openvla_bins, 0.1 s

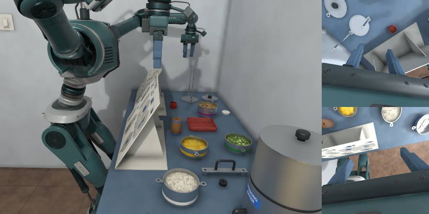R -12 -140 656, -5 93 38, 4 38 -93, 110. L 165 -314 1338, -6 92 38, -73 22 -65, 52. Base. Camera 521, 5 -93 -38

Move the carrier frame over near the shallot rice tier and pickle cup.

128 128 128 128 128 128 255 137 129 131 130 96 115 109 128 128 128
